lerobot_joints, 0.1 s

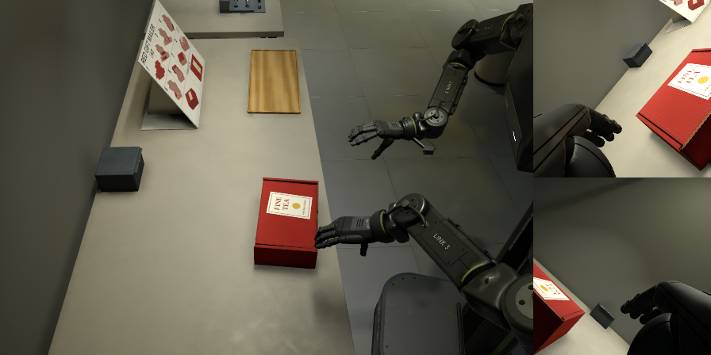R joints 21 58 -82 123 -63 -52 108, 401 -127 140, 64 24 -73, 68 26 68, 81, tips 12 -10 103, 18 86 105, 3 89 105, -10 90 102, -24 88 86. L joints 64 75 -100 134 9 -55 85, 428 243 182, 17 -1 -99, -98 7 -17, 81, tips 12 11 103, 18 -89 104, 3 -89 105, -11 -90 102, -23 -87 86. Torso joints 821. Base. Camera 463 847 991, 15 -68 -72, -97 -22 1
{"right_j1.pos": 20.8, "right_j2.pos": 58.5, "right_j3.pos": -81.8, "right_j4.pos": 123.3, "right_j5.pos": -63.4, "right_j6.pos": -52.0, "right_j7.pos": 108.2, "right_grip.pos": 100, "right_thumb_x.pos": 12.4, "right_thumb_y.pos": -10.4, "right_thumb_z.pos": 103.3, "right_index_x.pos": 17.7, "right_index_y.pos": 85.7, "right_index_z.pos": 105.3, "right_middle_x.pos": 3.2, "right_middle_y.pos": 89.5, "right_middle_z.pos": 105.4, "right_ring_x.pos": -10.3, "right_ring_y.pos": 90.1, "right_ring_z.pos": 102.0, "right_little_x.pos": -24.1, "right_little_y.pos": 88.1, "right_little_z.pos": 85.7, "left_j1.pos": 64.2, "left_j2.pos": 75.0, "left_j3.pos": -99.7, "left_j4.pos": 133.9, "left_j5.pos": 9.4, "left_j6.pos": -55.5, "left_j7.pos": 84.8, "left_grip.pos": 100, "left_thumb_x.pos": 12.3, "left_thumb_y.pos": 10.5, "left_thumb_z.pos": 102.9, "left_index_x.pos": 17.5, "left_index_y.pos": -89.4, "left_index_z.pos": 104.1, "left_middle_x.pos": 3.3, "left_middle_y.pos": -89.5, "left_middle_z.pos": 105.3, "left_ring_x.pos": -10.6, "left_ring_y.pos": -89.8, "left_ring_z.pos": 102.1, "left_little_x.pos": -23.4, "left_little_y.pos": -87.2, "left_little_z.pos": 86.1, "t1.pos": 820.9, "forward.pos": 0.0, "left.pos": 0.0, "turn_left.pos": 0.0}

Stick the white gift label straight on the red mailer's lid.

{"right_j1.pos": 20.6, "right_j2.pos": 59.1, "right_j3.pos": -81.7, "right_j4.pos": 123.5, "right_j5.pos": -63.9, "right_j6.pos": -52.0, "right_j7.pos": 108.7, "right_grip.pos": 100, "right_thumb_x.pos": 12.5, "right_thumb_y.pos": -10.0, "right_thumb_z.pos": 103.0, "right_index_x.pos": 17.8, "right_index_y.pos": 88.3, "right_index_z.pos": 104.6, "right_middle_x.pos": 3.3, "right_middle_y.pos": 90.0, "right_middle_z.pos": 105.2, "right_ring_x.pos": -10.3, "right_ring_y.pos": 90.3, "right_ring_z.pos": 101.8, "right_little_x.pos": -24.1, "right_little_y.pos": 88.1, "right_little_z.pos": 85.9, "left_j1.pos": 64.2, "left_j2.pos": 75.2, "left_j3.pos": -99.7, "left_j4.pos": 134.0, "left_j5.pos": 9.5, "left_j6.pos": -55.5, "left_j7.pos": 84.7, "left_grip.pos": 100, "left_thumb_x.pos": 12.3, "left_thumb_y.pos": 10.9, "left_thumb_z.pos": 103.7, "left_index_x.pos": 17.4, "left_index_y.pos": -89.4, "left_index_z.pos": 104.3, "left_middle_x.pos": 3.4, "left_middle_y.pos": -89.4, "left_middle_z.pos": 105.1, "left_ring_x.pos": -10.6, "left_ring_y.pos": -90.3, "left_ring_z.pos": 101.8, "left_little_x.pos": -23.5, "left_little_y.pos": -87.6, "left_little_z.pos": 85.9, "t1.pos": 820.9, "forward.pos": 0.1, "left.pos": 0.0, "turn_left.pos": 0.0}
